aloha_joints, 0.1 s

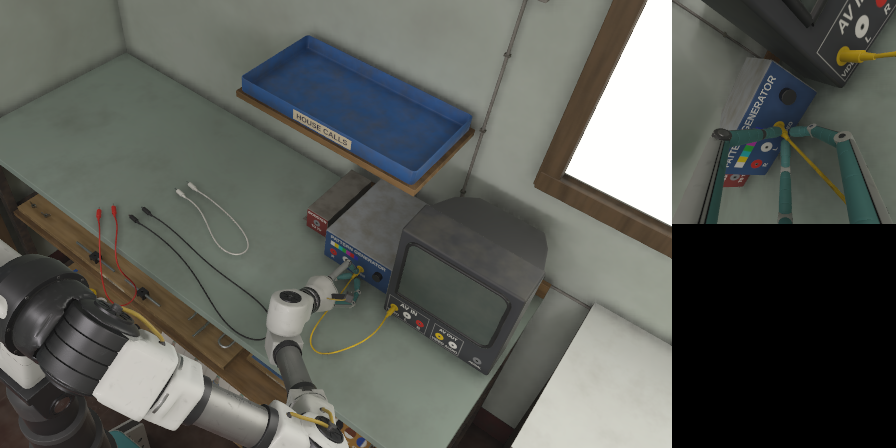R joints 32 52 -74 98 -26 -47 -81, 677 -260 40, 89 -3 -46, -46 2 -89, 12, tips 0 -10 196, 11 10 199, -9 8 197. Torso joints 396. Base. Camera -183 -690 1283, 58 34 -74, 57 -81 8
[0.563, 0.900, -1.289, 1.714, -0.459, -0.829, -1.407, 0.07, 0.000, -0.010, 0.196, 0.011, 0.010, 0.199, -0.009, 0.008, 0.197, 0.396, 0.000, 0.000, 0.000]

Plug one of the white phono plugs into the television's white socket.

[0.564, 0.900, -1.289, 1.715, -0.458, -0.829, -1.408, 0.09, 0.000, -0.014, 0.198, 0.013, 0.009, 0.200, -0.012, 0.008, 0.199, 0.396, 0.000, 0.000, 0.000]
